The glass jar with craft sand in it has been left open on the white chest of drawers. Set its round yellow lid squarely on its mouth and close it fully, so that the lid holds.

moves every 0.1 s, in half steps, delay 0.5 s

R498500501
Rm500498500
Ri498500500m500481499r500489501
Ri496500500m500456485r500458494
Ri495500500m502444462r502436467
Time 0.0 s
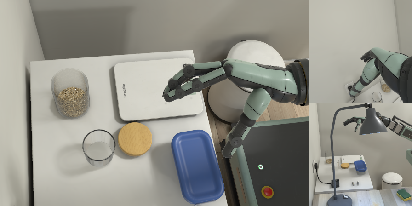C565 R531624303436554445424467556096t515488623i521606624m504606625r487607622e606621324

Rm502457456r503448447
Ri498500500m502481468r502476456
Rr501496478
Rm500499494r500499493
Rm500500495r500500495
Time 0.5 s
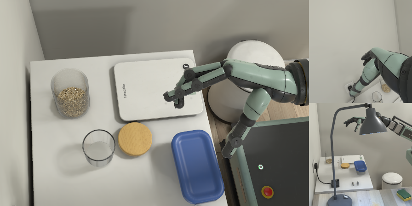C565 R531624303436554445424466556087t515488623i518605624m504574618r487579621e606621324

R497514510500498497500
R495540521500496493500
R491576539499494488500
R487606554498492484500
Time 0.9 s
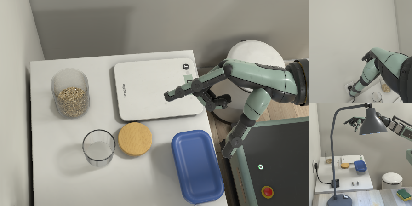C565 R531624303436554445424466556072t515488623i516605624m506544579r490540571e606621324

R483630566496492481500
R482640572496492481500
R482646574497492478500
R480648576497492478500
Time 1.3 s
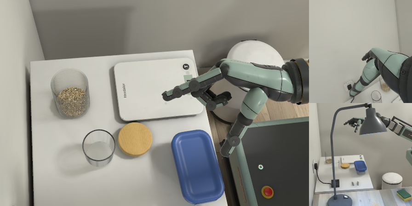C565 R531628304437555445423468555072t515488623i516605624m506544574r490540566e606622325

R480650576497492478500
R480650576496492481500
R482650574496492481500
R482650574494492482500
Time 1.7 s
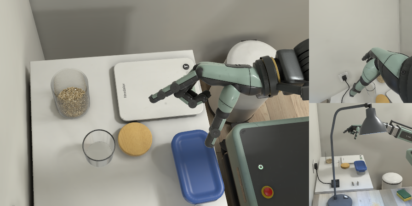C565 R529648314445559441418476552072t515488623i516605624m506544574r490540566e603634334

R482648572496494483500
R482642567497494485500
R485624558498496487500
R489600547497496490500
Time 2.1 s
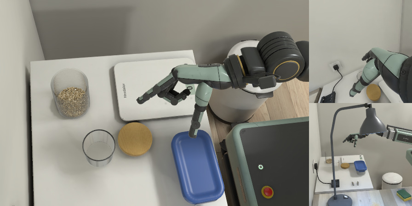C565 R526672325455563437413487548072t515488623i516605624m506544574r490540566e598649345

R493568532
R497538517499498496500
hold
hold
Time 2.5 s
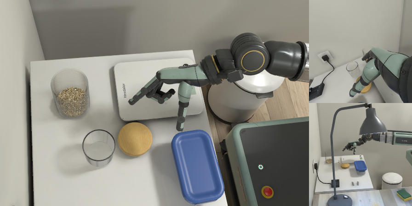C565 R523695336463565433411496545072t515488623i516605624m506544574r490540566e593665356

hold
hold
hold
R496498498
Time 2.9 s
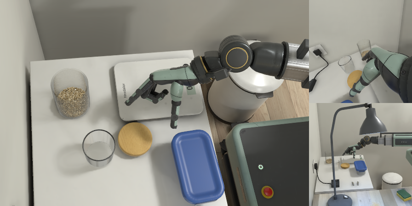C565 R522707341467565432410500544072t515488623i516605624m506544574r490540566e590674362

R486500488503500498500
R474502474509500496500
R465516461519500492500
R460530455525500487500
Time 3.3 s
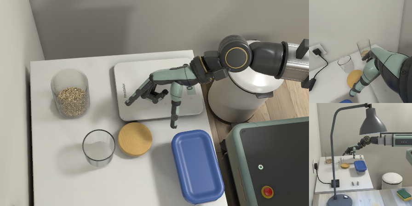C565 R522707341467566432410500544072t515488623i516605624m506544574r490540566e590675362

R467546460527500486500
R476554470525502487500
R487556482520502490500
R493552490514500492500
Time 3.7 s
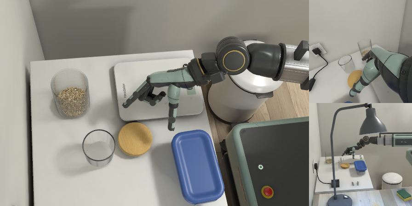C565 R520707339468568434410500544072t515488623i516605624m506544574r490540566e588674361

R495546493509500496500
R498540497
R499530498
R499522498
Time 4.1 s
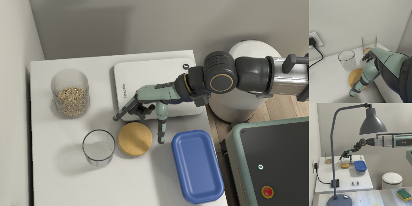C565 R516715334473578444410500544072t515488623i516605624m506544574r490540566e581675352

hold
hold
hold
hold
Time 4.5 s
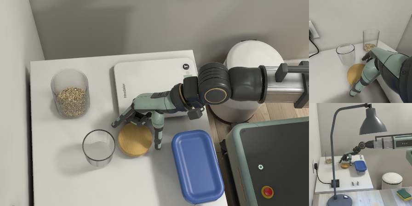C565 R515722333475582448410500544072t515488623i516605624m506544574r490540566e579679349

Rt500502500i500499500
Rt500505501i500496501
hold
Rt500506501i500494501
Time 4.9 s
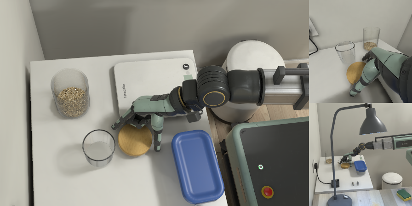C565 R515724332475582448410500544072t515488623i516605624m506544574r490540566e579682349

Rt500507501i499492501
Rt500507500
Rt500505500i500494500
Rt500504500i500496500
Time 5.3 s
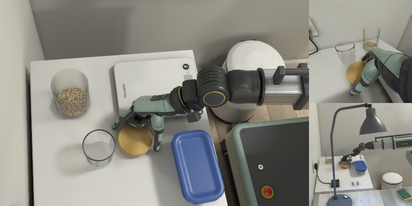C565 R515724332475582448410500544067t515491624i516603624m506544574r490540566e579682349

Rt500505501i500495501r500500499
Rt500515501i500487501m500500497r500500497
Rt501524501i501478501
Rt501525500i501476500m500500497r500500497
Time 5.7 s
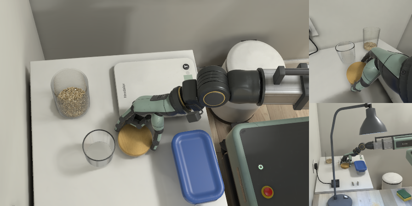C565 R515724332475582448410500544056t515498624i515595625m506544574r490540566e579682349

Rt501525500i501475500m500500497r500500497
Ri502475500m500500497
Rm500500497r500500497
Rm500500497r500501497
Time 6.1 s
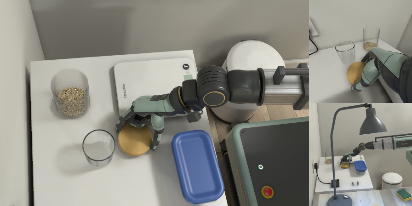C565 R515724332475582448410500544054t515500624i515593626m506544573r490540565e579682349

hold
Rm501500497r500501497
hold
R501492502m500500497r500501498
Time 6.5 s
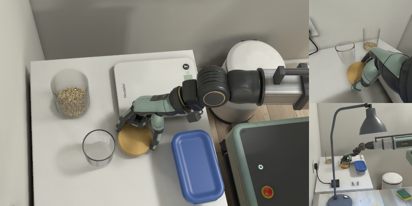C565 R515724332475582449410500544053t515501625i515593626m506544569r490540561e579682349

R501476502
R501454504
R499432506496502501500t502525499m500501499r500501499
R497410507491504504500
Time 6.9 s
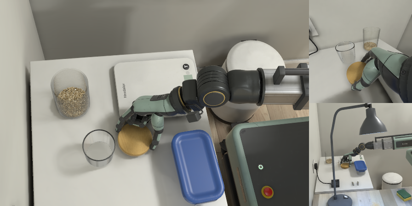C565 R515724332475582448410500544053t515501625i515593626m506544566r490541558e579682349

R494392509484508509500
R484380516479510512500
R469378522476512515500
R444392532476512515500
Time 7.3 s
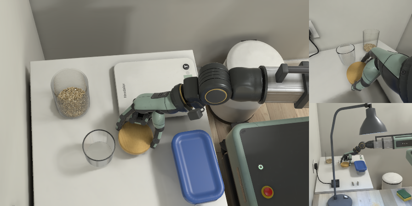C565 R515720333475582448410500544053t515501625i515593626m506544563r490542556e579679349

R419414541476512515500
R400442549479512512500
R393466549483508510500
R402482545489506505500
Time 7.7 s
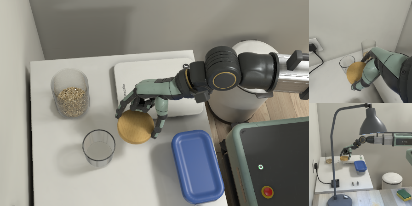C565 R514704334469576443412500548053t516501625i515593626m506545563r490543556e580669351

R418494536
R443496526
hold
hold
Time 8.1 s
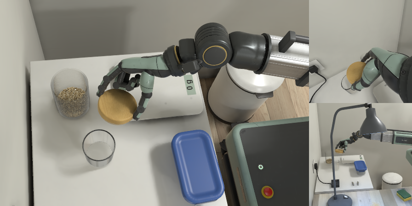C565 R501690340460566437415500553053t516501625i515593626m506545563r490543556e573661357

R497500502
hold
hold
R485500510502500499500
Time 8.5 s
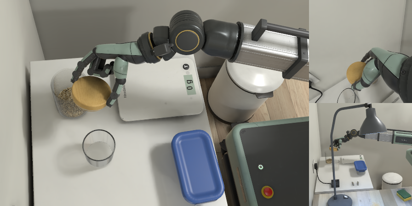C565 R488688346458563435416501555053t516501625i515593626m506545563r490543556e560660362

R473502521504500499500
R457504533508500497500
R450506540509500496500
R449510539
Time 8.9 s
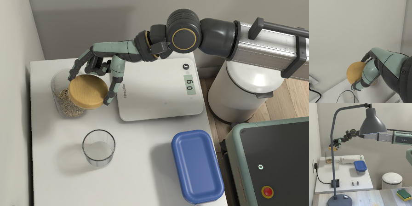C565 R487688346458563435416501555053t516501625i515593626m506545563r490543556e558660363

R455512537505502497500
R466516529503502498500
R475518520
R485518510503500498500
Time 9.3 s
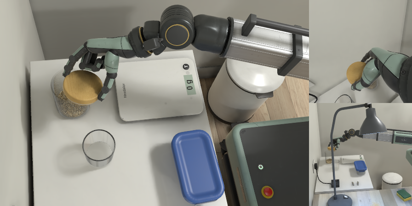C565 R483689350458565437416500555053t516501625i515593626m506545563r490543556e555660365

R492518503504500499500
R498516501506500498500
R500514500505500497500
R502512503
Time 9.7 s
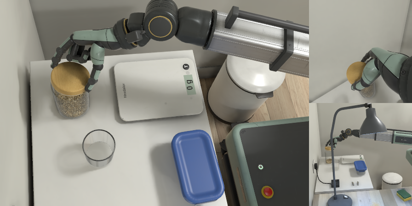C565 R477691355459568439417500555053t516501625i515593626m506545563r490543556e547660369

R505510507
R503508508503500498500
R505506507507500495500
R500504500511500492500
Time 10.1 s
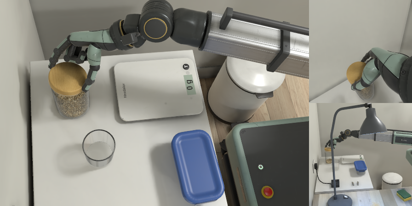C565 R475694356460569440417499555053t516501625i515593626m506545563r490543556e545662370

R498504497515500490500
R495506493519500489500
R494506492519500489500
R494506492516500491500
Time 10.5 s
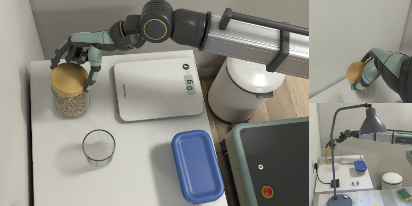C565 R476696357461571441417500555053t516501625i515593626m506545563r490543556e545663370

R495504493510500493500
hold
hold
R498500501502500499500
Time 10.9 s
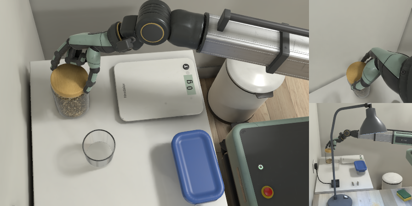C565 R476697357465577447417500555053t516501625i516593626m506545563r490543556e543662368

hold
hold
hold
R500502500
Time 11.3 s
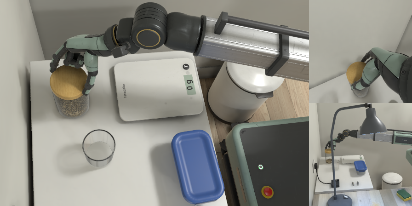C565 R475698356468581452417499555053t516501625i516593626m506545563r490543556e541660365

R500506500
R500508500
R500510500
hold
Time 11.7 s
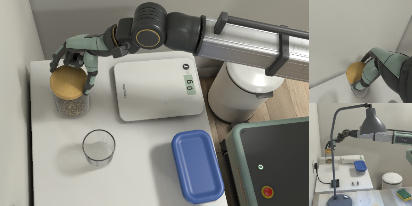C565 R475698356468582452417499555053t516501625i516593626m506545563r490543556e541660365

R497510500
R497510500
R497512500
hold
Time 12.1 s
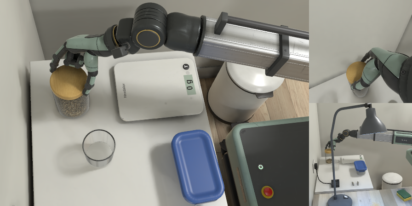C565 R475698356468582452417499555053t517501625i516593626m506545563r490543556e541660365

hold
hold
R497512500t498525500
hold
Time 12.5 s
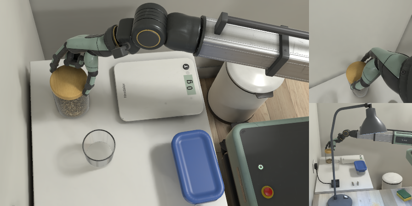C565 R475699356468582452417499555053t518501625i516593626m506545563r490543556e541661365

hold
R497504500t499513501i500488501
R497506500t500501500i499500500
R499508498t500499500i500501500
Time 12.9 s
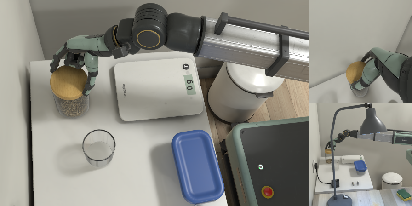C565 R475699356467582452417499555053t518501625i516593626m506545563r490543556e541661365

Ri500501500
R499504498t499500500i500501500
Rt500499500
Rt500495500i500505500m500500501
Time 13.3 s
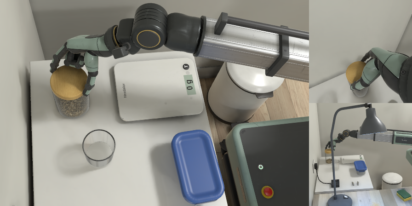C565 R475699356468582452417499555054t518500625i517593626m506545563r490543556e541661365

R500496500t499492499i500508499m500499505r500498505
R503484500t498491498i499509498m500500506r500497506
R506470501t498494499m500500506r500498508
R516452501497500502500m500500506r500499506
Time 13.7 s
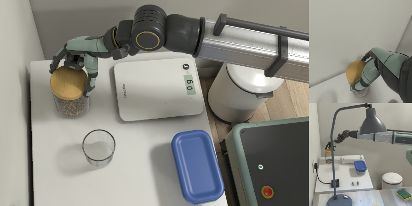C565 R475700356468582452417499555057t518498624i516595626m506545563r490543556e541662365

R527440500493500505500t499499500m500499505
R549430500483500510500r500500502
R568428498476500515500m500500502
R580432499471500518500
